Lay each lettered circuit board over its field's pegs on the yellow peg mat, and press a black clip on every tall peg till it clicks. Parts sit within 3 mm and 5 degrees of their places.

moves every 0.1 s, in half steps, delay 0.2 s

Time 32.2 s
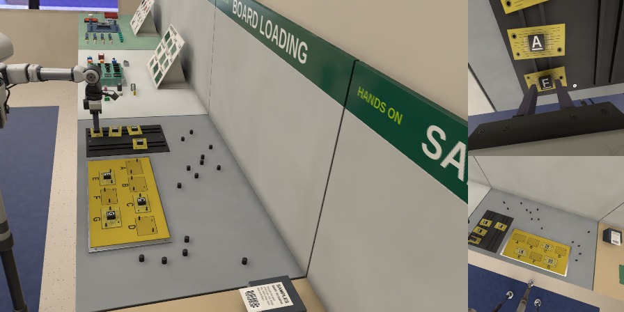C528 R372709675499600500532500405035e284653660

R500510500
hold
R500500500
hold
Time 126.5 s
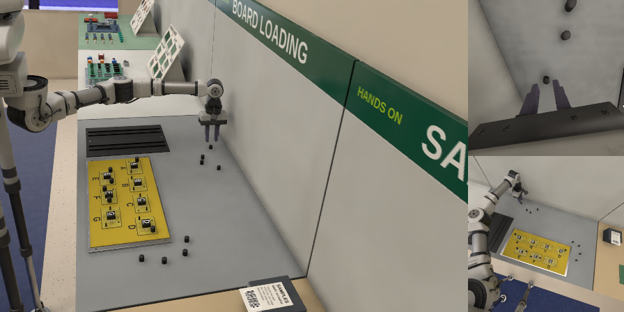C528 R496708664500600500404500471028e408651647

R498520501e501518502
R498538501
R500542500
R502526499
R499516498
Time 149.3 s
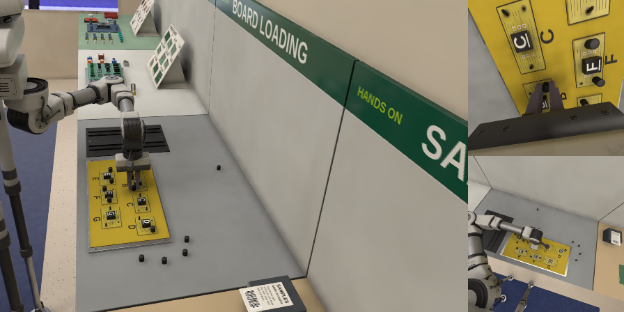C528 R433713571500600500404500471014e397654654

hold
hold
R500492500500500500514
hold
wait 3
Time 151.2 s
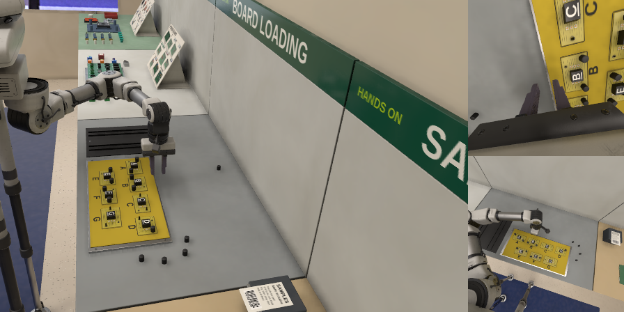C528 R454704586499600499404499471028e396650655

R595500564
R595502564
R595504564
R595506564
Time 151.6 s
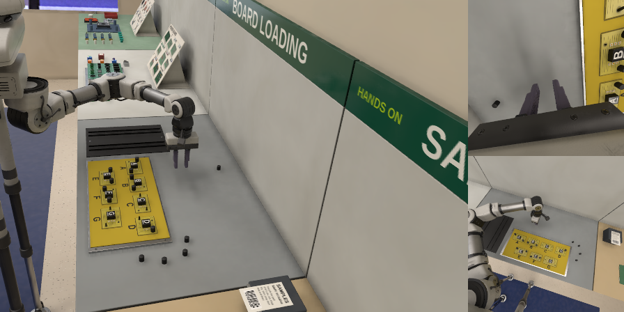C528 R473703599499600499404499471028e401650652

R593510565
R587514559
R575516551501500497500
R559516537
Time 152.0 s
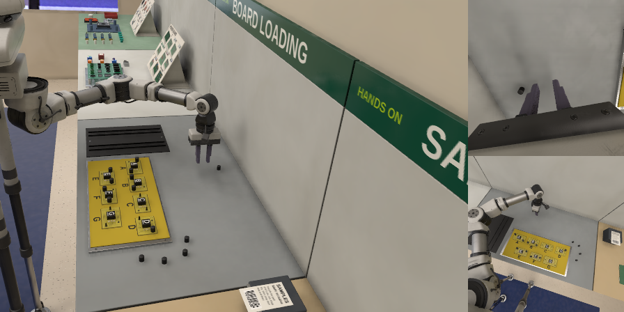C528 R492705613499600499404499471028e409650646

R540516526
R522514513
R510508505
hold
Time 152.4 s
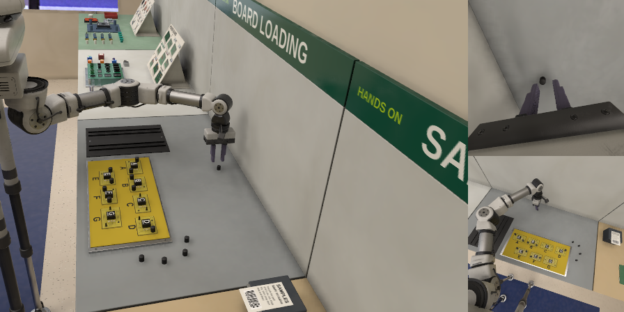C528 R505708621500600499404499471028e416651639

R500500500
hold
hold
hold
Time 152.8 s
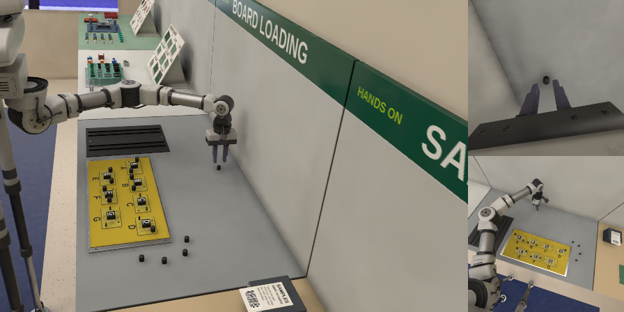C528 R506709622500600500404500471028e417651638

R500518500
R499534498
R499540498
R502530499
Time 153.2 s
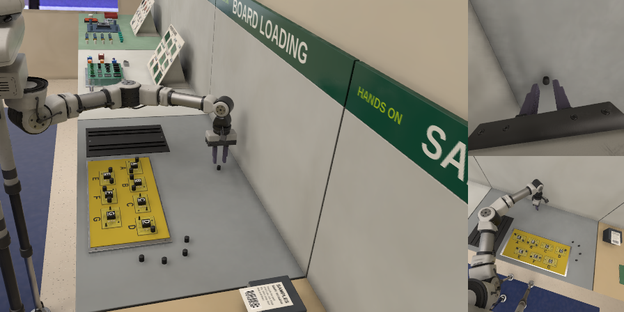C528 R506711622500600500404500471028e417652638

R500516500
R500506500
hold
hold
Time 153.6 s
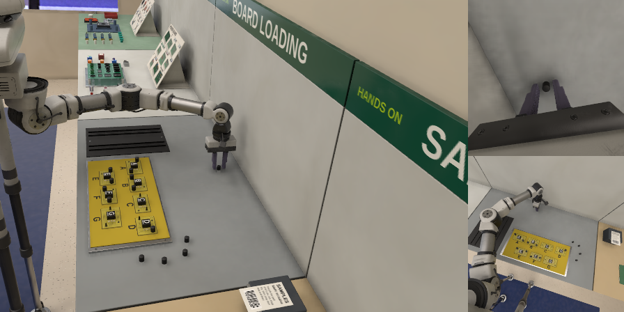C528 R506716622500600500404500471028e417655638

R500500500500500500473
hold
hold
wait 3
R500498500
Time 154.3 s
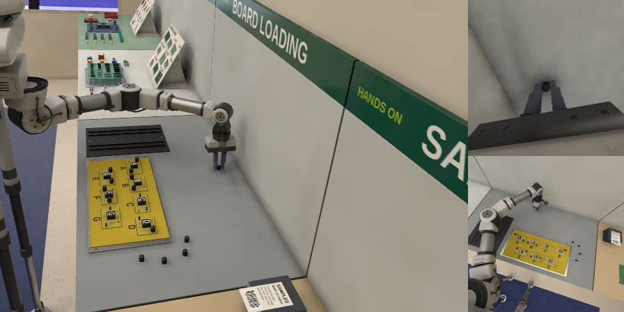C528 R506716622500600500404500471015e417655638

R500482500
R497466497
R480452482
R458450463e474486527
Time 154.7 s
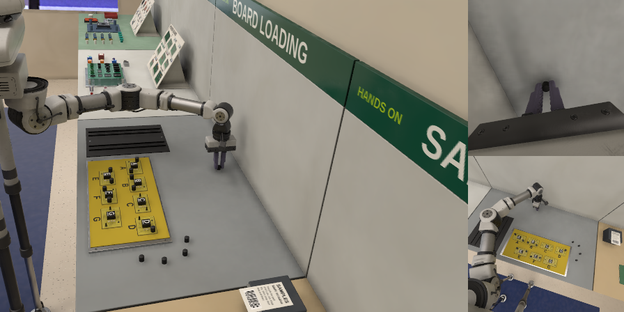C528 R506715622500600500404500471014e417654638

R437458442
R422470431
R416478425
R413482424
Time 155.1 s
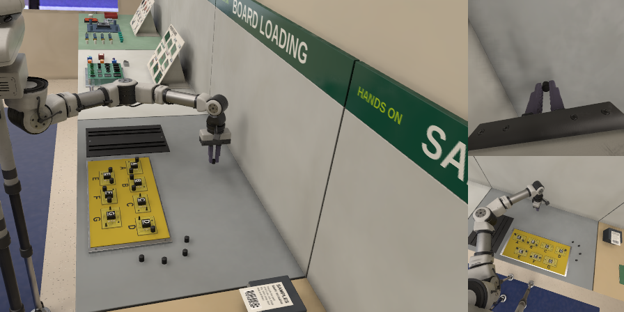C528 R498706615501600500404501471014e412651643

R413488422
R413492422
R414494421
R413496422
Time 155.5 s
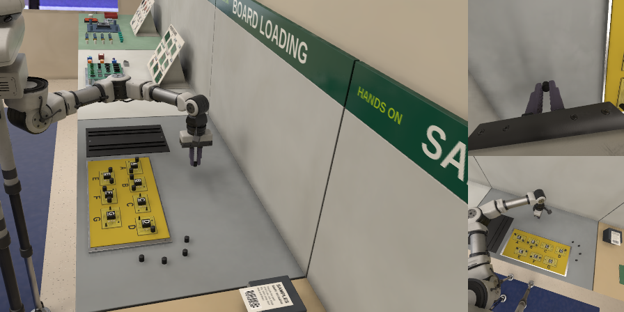C528 R481702599501600500404501471014e405649649

R412500420
R412502420
R414504421
R415508423
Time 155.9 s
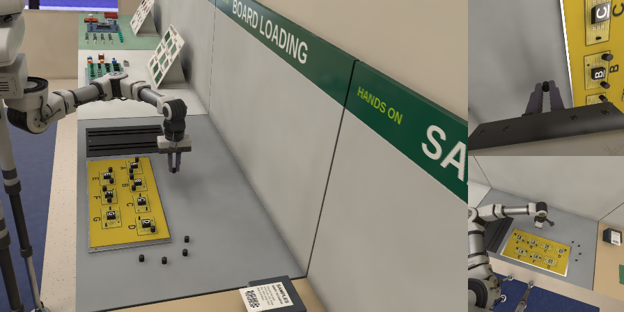C528 R464701583501600500404501471014e403648650

R424510430
R437512442
R456514459e518510485
R470514473e513512489
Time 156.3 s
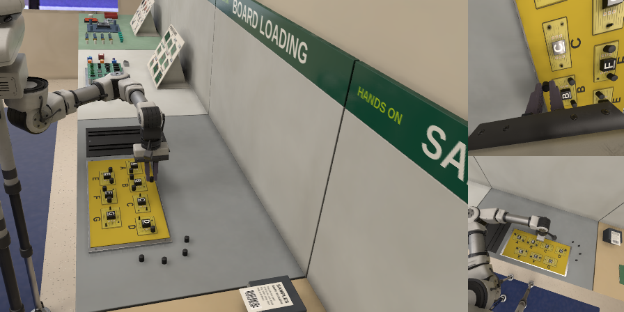C528 R447702568501600500404501471014e405648648

R486510486e508510493
R494502496
hold
hold
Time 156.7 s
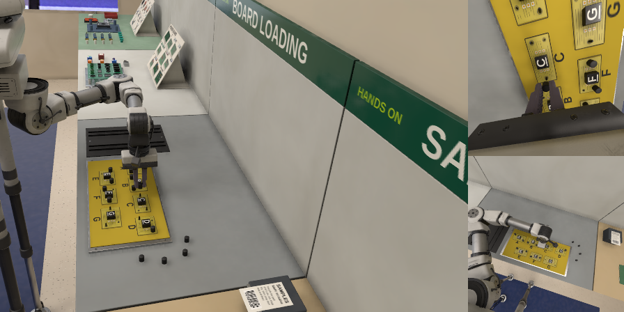C528 R440704562500600500404500471014e408649646

hold
R501516502
R501530502
R499536503
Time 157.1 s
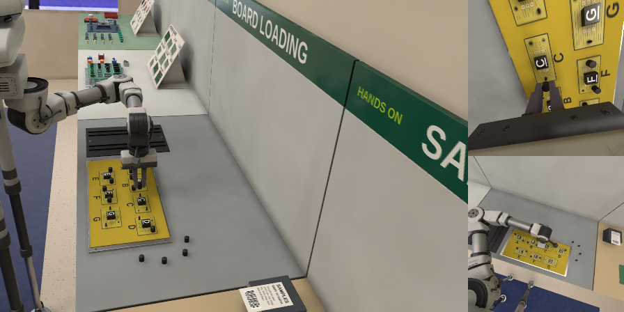C528 R440704562500600500404500471014e408649646

R498532501
R500528500
R500526500
R500518500
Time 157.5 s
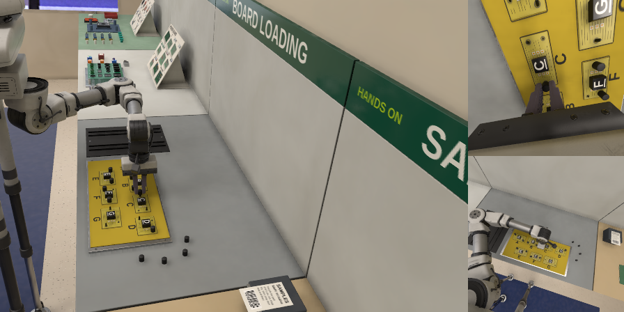C528 R440711562500600500404500471014e408652647

hold
R500504500501500502500
R498496501
R498494501
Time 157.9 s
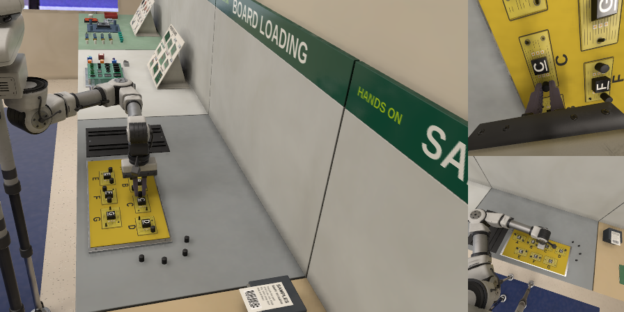C528 R440713562501600500404500471014e408653647

hold
hold
R500494500500500500513
hold
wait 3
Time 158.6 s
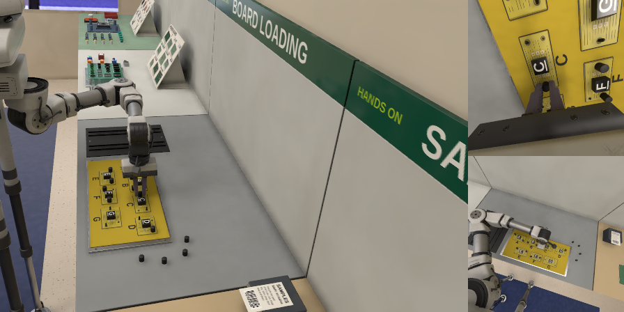C528 R440713562500600500404500471014e408653647

hold
R500490500
R500474500
R512464487
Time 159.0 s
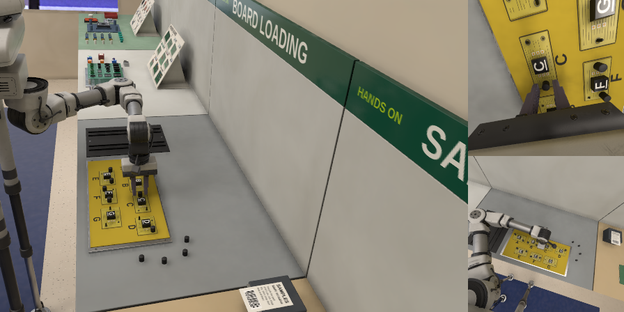C528 R440712562500600500404500471027e408653647

R533468462
R555476436
R568486421
R576492413e573496410
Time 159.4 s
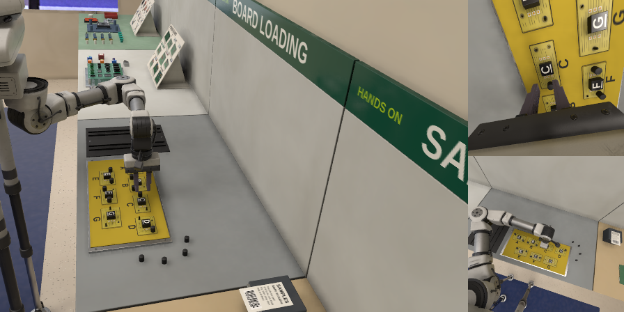C528 R444705557500600500404500471027e411649644

R578496413e567500406
R578498413500500500500e560504404
R577500411
R579504410
